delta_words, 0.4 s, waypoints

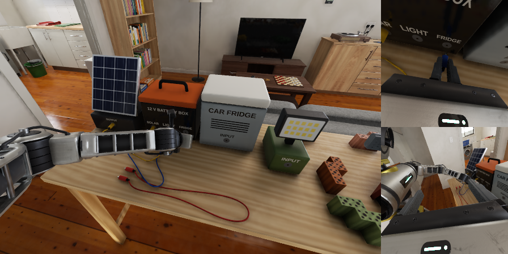R 220 137 87, -94 7 35, 35 5 94, 110. L -33 438 469, 18 67 72, 97 0 -24, 13. Base. Camera 491, 0 62 78, 100 0 0

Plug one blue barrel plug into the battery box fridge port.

R right 0 L away 2 tipaway 0 close 13 B500500500
